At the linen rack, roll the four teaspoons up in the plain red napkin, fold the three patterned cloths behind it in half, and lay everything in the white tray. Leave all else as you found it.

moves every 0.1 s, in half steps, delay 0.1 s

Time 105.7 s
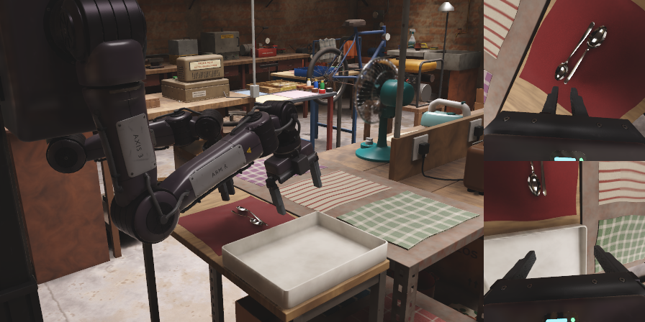C518 R529601495525595518577469556110e454574423 L483616542518597513459520411022e386573519

L468498538496468493504
L470498537494470494500
L471498534495470496500
L471500534495472496500
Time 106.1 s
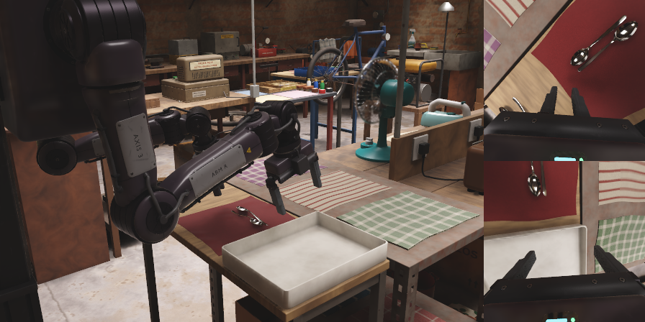C518 R529601495525595518577469557110e454574423 L477616551520597514484517403026e381574517

L471500534495472496500
L471500534494470497500
L470502537492470498500
L468504538492470498500
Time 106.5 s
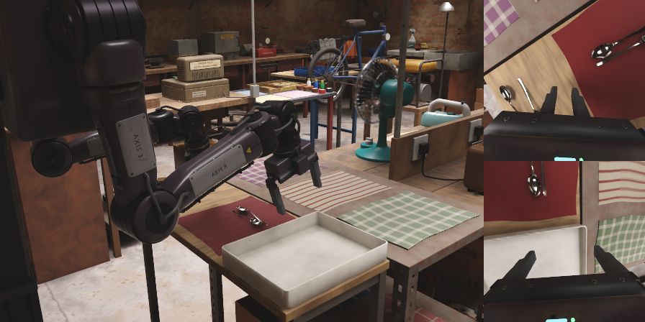C518 R529601495525595518577469556110e454574424 L470616559519597514506513401026e378574514

L468504538493468499500
L470504537493468499500
L470506537493470499500
L471508534494472501500
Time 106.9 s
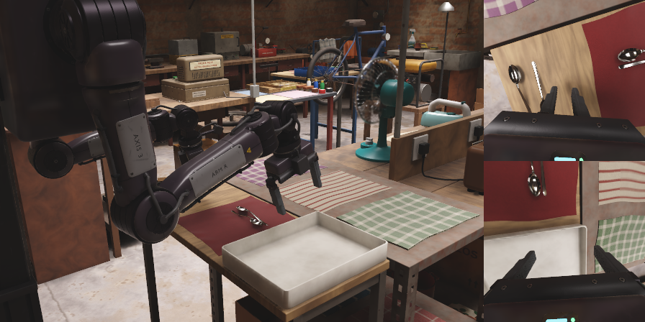C518 R529601495525595518577469557110e454574423 L464618567517598512530507405026e379574511

L474506532492474502500
L479506528494476501500
L482508521495480503500
L485508518495484503500
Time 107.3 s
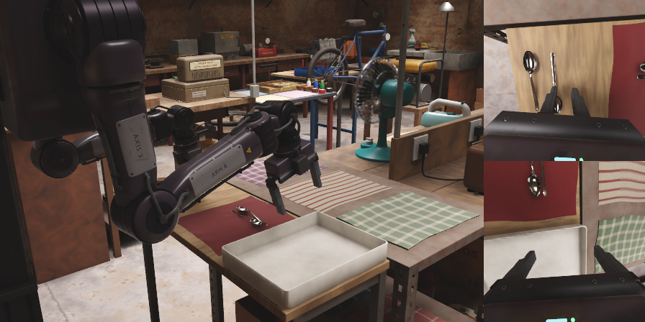C518 R529601495525595518577469557110e454574423 L459620574514598510548502412026e382574510

L489508513495486503500
L492510507496490505500
L495510503496494505500
L496512502496494505500
